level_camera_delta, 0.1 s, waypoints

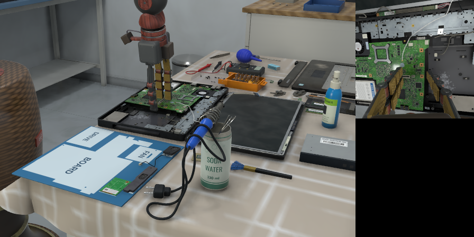R -48 417 1137, 6 99 16, -38 17 -91, 57. Base. Camera 457, 0 39 92, 100 -1 0

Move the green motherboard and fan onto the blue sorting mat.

R500496500500500500499 B500499500
